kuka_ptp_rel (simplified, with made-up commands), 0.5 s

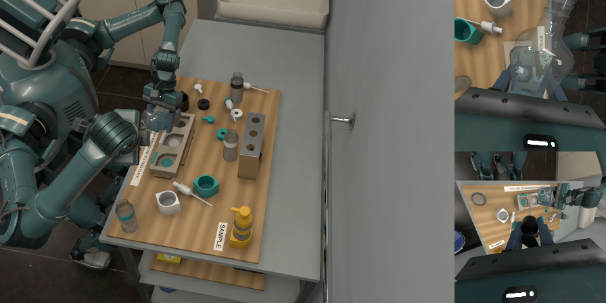R joints 104 53 -58 83 -46 113 -134, 400 -237 360, -15 60 -79, -13 78 62, 29. L joints 109 30 -94 111 -63 70 -26, 362 -1 157, -10 -36 -93, -97 26 1, 61. Torso joints 261. Base. Camera 685 -747 1004, -9 63 -78, 98 18 3

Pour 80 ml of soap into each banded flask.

R: PTP_REL {A1 17.36, A2 15.14, A3 -28.66, A4 -0.68, A5 6.50, A6 1.57, A7 -1.00}
R: GRIP(0.0)
L: PTP_REL {A1 0.05, A2 -0.42, A3 -0.20, A4 -0.10, A5 -0.09, A6 0.10, A7 0.22}
L: GRIP(51.3)
SET_torso({t1 1.3})
